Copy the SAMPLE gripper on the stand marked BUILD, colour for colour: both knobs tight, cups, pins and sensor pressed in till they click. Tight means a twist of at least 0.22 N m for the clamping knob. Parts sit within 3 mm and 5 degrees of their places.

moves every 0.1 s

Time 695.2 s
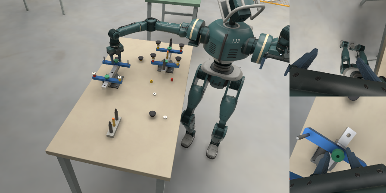C542 R452741609499600500584501555046e514689651 L671684503499600499413500548110e740643531

R500500500501447500500
R500500500501447500500
R500500500500447499500
R500500500500446499500
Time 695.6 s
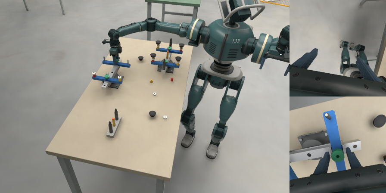C542 R452741609499600500522500598046e514689651 L671684503499600499413500548110e740643531

R500500500501446500500
R500500500501450500500
R500500500500468500500
hold
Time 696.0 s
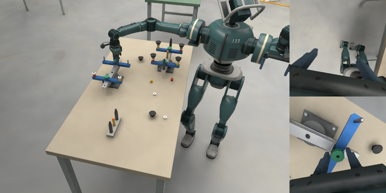C542 R452741609499600500455499590046e514689651 L671684503499600499413500548110e740643531

hold
hold
R500500500500500500460
R500500500500500500460
R500500500500500500460
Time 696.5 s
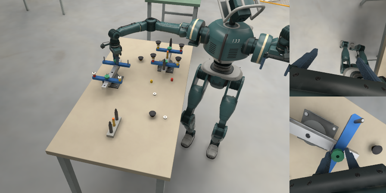C542 R452741609499600500455499589034e514689651 L671684503499600499413500548110e740643531

R500500500500500500466
hold
hold
R500500500500512500500
R500500500500533500500
